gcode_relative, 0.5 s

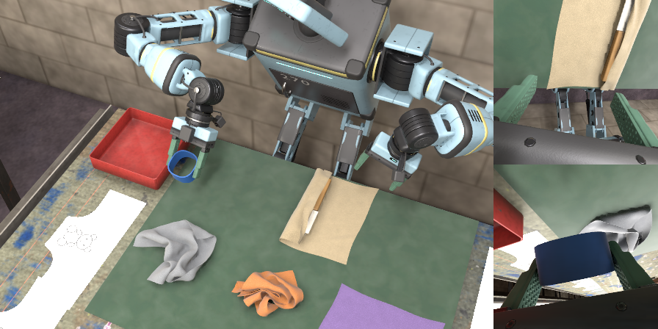R 571 -171 965, 63 -5 -77, 10 100 1, 73. L 418 294 998, -2 -34 -94, 0 -94 34, 90. Base. Camera 1408 468 2158, -58 -31 -75, -44 90 -3

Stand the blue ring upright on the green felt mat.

T1 G91 G1 X0.0 Y0.0 Z0.0 A0.0 B0.0 C0.0 S68.4
M100 (base) -16.4 -14.2 0.0
